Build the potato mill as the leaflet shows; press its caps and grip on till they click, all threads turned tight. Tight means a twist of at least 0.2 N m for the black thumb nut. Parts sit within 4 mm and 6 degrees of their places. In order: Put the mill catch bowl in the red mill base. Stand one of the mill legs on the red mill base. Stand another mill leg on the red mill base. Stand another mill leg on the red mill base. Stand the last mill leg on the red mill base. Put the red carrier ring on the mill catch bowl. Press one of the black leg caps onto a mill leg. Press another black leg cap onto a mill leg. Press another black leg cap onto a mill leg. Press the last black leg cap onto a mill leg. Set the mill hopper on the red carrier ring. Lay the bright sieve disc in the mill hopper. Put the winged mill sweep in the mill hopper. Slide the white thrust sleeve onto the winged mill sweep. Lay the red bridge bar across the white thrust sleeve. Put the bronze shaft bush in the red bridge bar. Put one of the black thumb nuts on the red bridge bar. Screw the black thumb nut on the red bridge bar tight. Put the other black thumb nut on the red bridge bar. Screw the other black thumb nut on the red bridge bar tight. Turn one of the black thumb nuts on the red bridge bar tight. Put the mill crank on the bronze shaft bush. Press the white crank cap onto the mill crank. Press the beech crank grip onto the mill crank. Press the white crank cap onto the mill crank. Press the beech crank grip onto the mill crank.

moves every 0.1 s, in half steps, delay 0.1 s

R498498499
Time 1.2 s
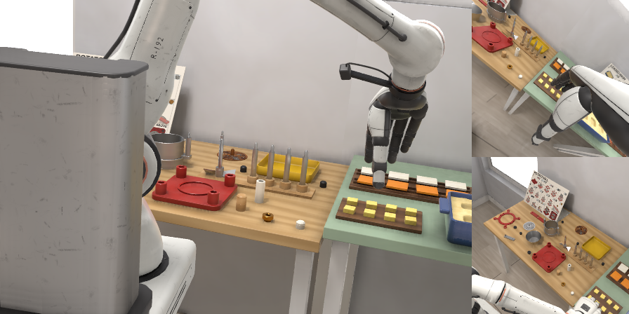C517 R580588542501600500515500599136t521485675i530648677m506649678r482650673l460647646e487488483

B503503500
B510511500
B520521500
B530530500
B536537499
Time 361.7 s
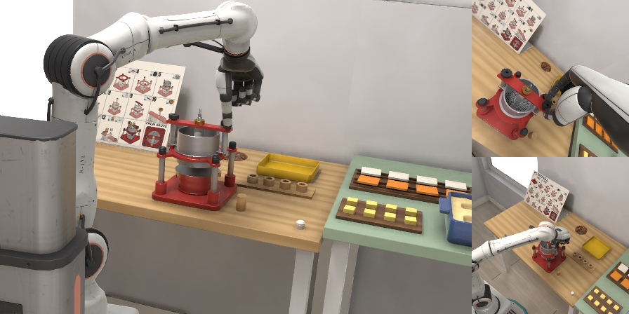C517 R503591629501600500515500599009t516544677i526585678m510563599r486559588l469558579e436546520

Rt503498500i498502500
Rt501495500i499505500
R498500499t499496500i501505500
Rt493499500i508502500
Rt486504500i514497500
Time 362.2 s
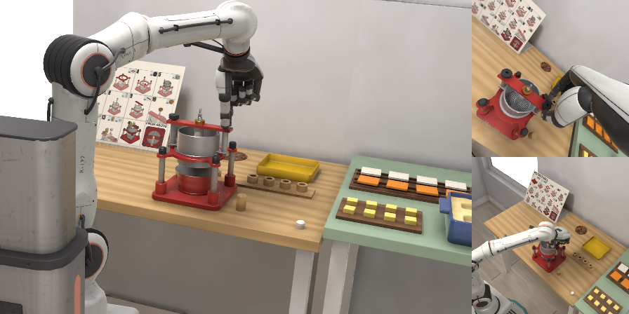C517 R503591629500600500515500599016t520540677i523590678m510563599r486559588l469558579e436546520

Rt483508500i515492500
Rt488509499i510491499
Rt497509499i502491499
Rt505509499i497491498
Rt508509499i495491498
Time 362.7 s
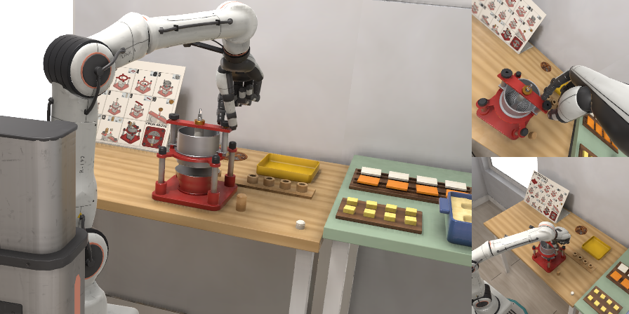C517 R503591629500600500515500599002t502549677i540581678m510563599r486559588l469558579e436546520

Rt508505500i496494498
Ri496495498
Rt508503500i495496498
Rt510503499i494496498
Rt512503499i493496498
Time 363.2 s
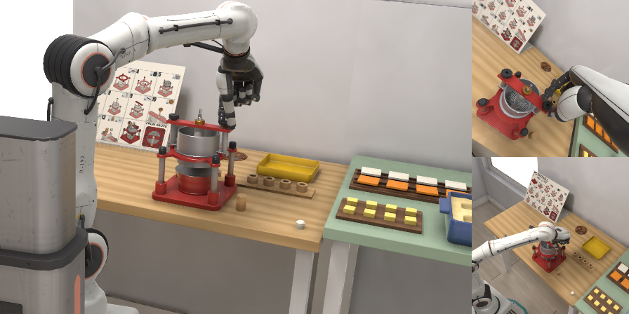C517 R503591629500600500515500599000t506551677i536580678m510563599r486559588l469558579e436546520

Rt512504498i492495497
Rt512505498i492494497
Rt511507497i494493497
Rt509508498
Rt504499500i498502500
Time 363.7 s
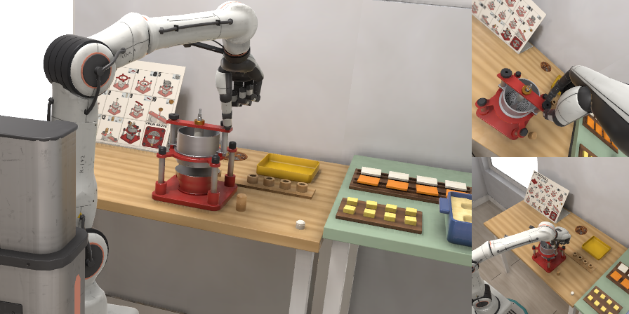C517 R503591629501600500515500599009t517544677i524585678m510563599r486559588l469558579e436546520

Rt502496500i499505500
Rt501496500i500505500
Rt496498500i505503500
Rt488502500i511499500
Rt483507500i515494500
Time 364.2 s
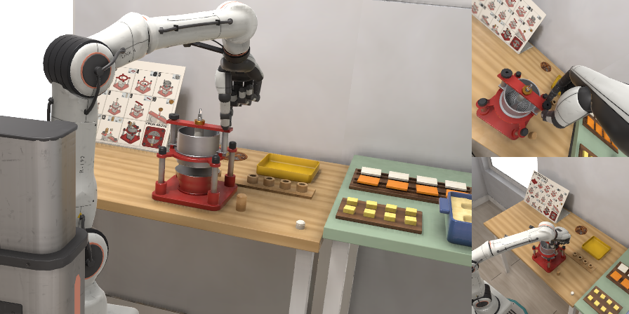C517 R503591629500600500515500599016t520539677i524591678m510563599r486559588l469558579e435546520

Rt485509500i513491500
Rt494509500i506491500
Rt503509500i499491499
Rt508510499i495491498
Rt508506499i495493498
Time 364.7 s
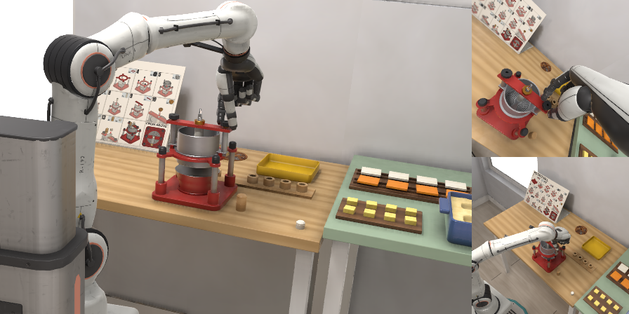C517 R503591629500600500515500599000t503551677i540580678m510563599r486559588l469558579e436546520

Rt507504499i495495498
Rt508503500
Rt509503499i495496497
Rt511503499i494496498
Rt512504498i493496497
